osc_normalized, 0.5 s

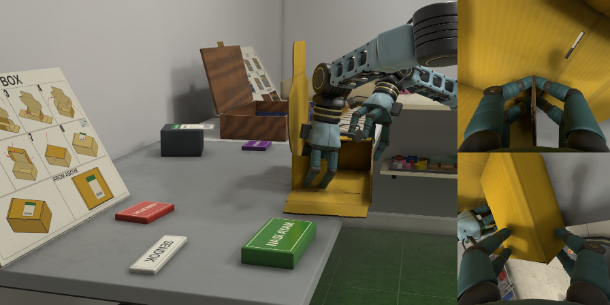R 488 -99 871, 27 60 -75, -28 -70 -66, 68, tips 19 -43 131, 19 41 131, -19 43 131, -19 -46 131. L 574 92 817, 15 6 -99, -44 90 -1, 0, tips 18 7 126, 19 -7 127, -19 -5 126, -19 9 127. Base. Camera 372 1392 1139, 28 -94 -19, -96 -29 -1

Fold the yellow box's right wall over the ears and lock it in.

[-0.001, 0.014, -0.023, -0.151, 0.003, 0.052, 0.21, 0.000, 0.015, 0.000, 0.000, -0.006, 0.001, 0.000, -0.009, 0.001, 0.000, -0.004, -0.003, 0.000, 0.000, 0.000, 0.000, 0.000, 0.000, 1.00, 0.000, 0.000, 0.000, 0.000, 0.000, 0.000, 0.000, 0.000, 0.000, 0.000, 0.000, 0.000, 0.000, 0.000, 0.000]
